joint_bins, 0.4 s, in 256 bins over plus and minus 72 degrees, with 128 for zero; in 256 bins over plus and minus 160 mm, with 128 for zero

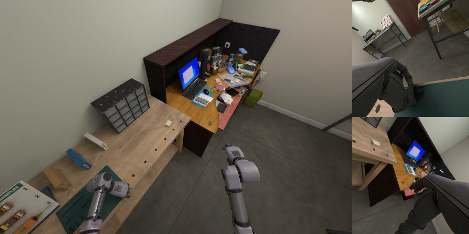R joints -6 6 121 -7 -73 0, 445 -337 1108, 8 -22 -97, 100 -2 9, 96, tips 15 -12 123, 26 105 124, 5 106 125, -16 106 122, -40 102 103. L joints 5 18 74 52 -93 -113, 341 317 880, 0 0 -100, 27 96 0, 0, tips 16 -39 108, 21 -50 109, 5 -43 68, -11 -40 60, -27 -37 55. Torso joints 697. Base. Camera 235 -7 1804, 61 -6 -79, -9 -100 0

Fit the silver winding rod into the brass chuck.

128 128 128 128 128 128 255 128 128 128 128 128 128 128 128 128 128 128 128 128 128 128 129 131 133 131 124 132 0 128 128 128 128 128 128 128 127 126 128 127 127 128 127 127 128 128 128 128
